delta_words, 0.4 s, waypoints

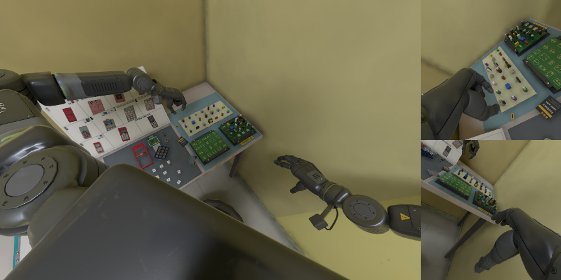R 279 519 167, -12 95 27, -37 -30 88, 96, tips 15 -12 123, 21 106 124, 4 106 125, -13 107 122, -28 104 102. L -156 499 485, 0 100 -1, -83 0 -56, 15, tips 15 -25 125, 15 -68 125, 6 -44 75, -10 -40 66, -22 -39 60. Base. Head 26 57. Camera 1424, 0 85 53, 100 0 0

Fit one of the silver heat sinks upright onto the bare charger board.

R away 1 tipaway 0r500500500 L left 1 down 64 away 24 tipaway 0 open 1t500500500i500500500m500500500r500500500l500500500 B500500500
